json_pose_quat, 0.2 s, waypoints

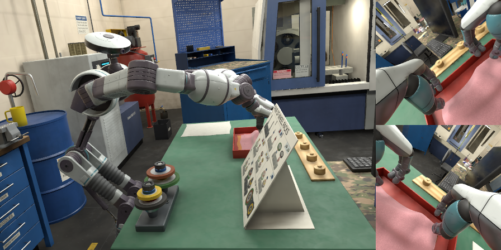R 915 -341 63, 0 0 -100, 100 5 0, 20, tips 21 38 154, 30 79 154, 6 78 154. L 933 -153 62, 0 0 -100, -96 29 0, 20, tips 21 -38 153, 30 -78 155, 6 -78 154. Base. Camera 668 -1687 546, -9 96 -28, 99 6 -11
{"right": {"position": [0.915, -0.341, 0.063], "rotation": [0.001, 0.690, 0.724, 0.002], "gripper": 0.020, "thumb": [0.021, 0.038, 0.154], "index": [0.030, 0.079, 0.154], "middle": [0.006, 0.078, 0.154]}, "left": {"position": [0.933, -0.153, 0.062], "rotation": [0.000, -0.595, 0.804, -0.001], "gripper": 0.020, "thumb": [0.021, -0.038, 0.153], "index": [0.030, -0.078, 0.155], "middle": [0.006, -0.078, 0.154]}, "base": [0.000, 0.000, 0.000]}

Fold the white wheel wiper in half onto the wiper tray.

{"right": {"position": [0.916, -0.341, 0.080], "rotation": [0.002, 0.691, 0.723, 0.000], "gripper": 0.021, "thumb": [0.021, 0.037, 0.153]}, "left": {"position": [0.933, -0.153, 0.078], "rotation": [-0.001, -0.601, 0.799, 0.000], "index": [0.030, -0.079, 0.155], "middle": [0.006, -0.077, 0.154]}}
